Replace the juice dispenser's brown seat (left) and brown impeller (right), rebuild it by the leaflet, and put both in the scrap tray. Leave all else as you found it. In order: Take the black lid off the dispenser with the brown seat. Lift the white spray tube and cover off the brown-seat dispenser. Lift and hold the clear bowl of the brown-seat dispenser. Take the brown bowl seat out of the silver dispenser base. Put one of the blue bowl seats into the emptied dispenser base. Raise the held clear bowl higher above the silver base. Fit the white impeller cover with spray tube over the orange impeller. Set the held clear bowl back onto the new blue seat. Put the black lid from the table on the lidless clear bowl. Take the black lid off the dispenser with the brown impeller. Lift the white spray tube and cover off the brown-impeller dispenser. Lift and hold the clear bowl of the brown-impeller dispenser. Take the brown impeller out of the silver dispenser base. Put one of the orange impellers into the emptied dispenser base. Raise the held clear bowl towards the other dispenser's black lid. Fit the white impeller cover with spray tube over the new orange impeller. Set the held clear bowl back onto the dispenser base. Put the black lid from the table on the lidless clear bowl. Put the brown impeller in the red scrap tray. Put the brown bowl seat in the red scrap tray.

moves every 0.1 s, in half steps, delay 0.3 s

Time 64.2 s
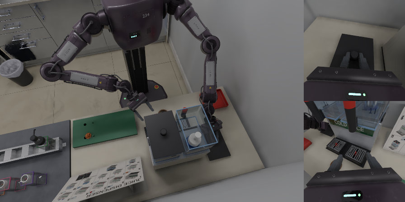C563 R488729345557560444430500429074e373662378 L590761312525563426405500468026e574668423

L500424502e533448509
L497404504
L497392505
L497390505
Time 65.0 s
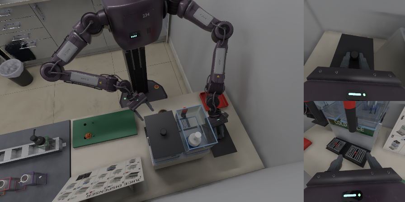C563 R488729345557560444430500429074e373662378 L590731313525563426405500468026e588647431

L495390507e508448512
L493390507
L490388508
L486390507
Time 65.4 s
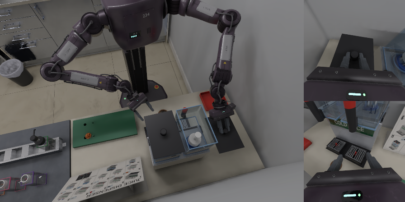C563 R488729345557560444430500429074e373662378 L589707314525563426405500468026e592636436

L478396506
L467404503
L445426499
L426448493500498500500
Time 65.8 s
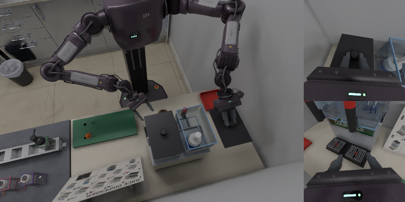C563 R488729345557560444430500429074e373662378 L586683316525563426405500468026e593627438

L409468488e465476452
L397482485e457478442
L395496485
L399504486
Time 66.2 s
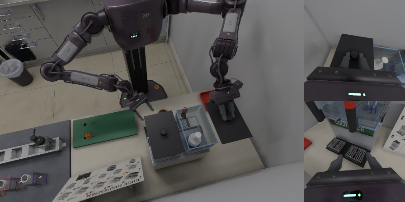C563 R488729345557560444430500429074e373662378 L573668315525563427405500467026e588621432

L418516490
L444522495
L474514499
L493502503
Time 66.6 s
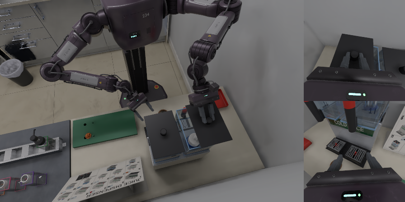C563 R488729344557560444430500429074e373662378 L550669311525563427405500468026e578620420

hold
hold
L500504508505500497500
L502510513507500495500
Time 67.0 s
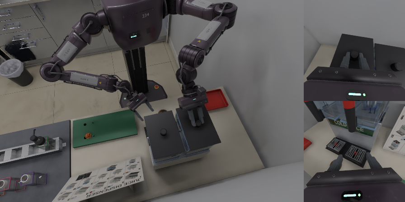C563 R488729344557560444430500429074e373662378 L545671310526563427405500467026e576620418

L500512508507500497500
L501510504505500497500
L498506500
L496504497
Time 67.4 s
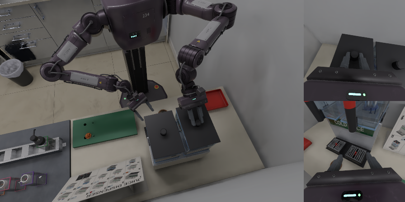C563 R488729344557560444430500429074e373662378 L545673311527565429406503467026e575620417

L500508500493500505500
L503512507488500508500
L504510509
hold
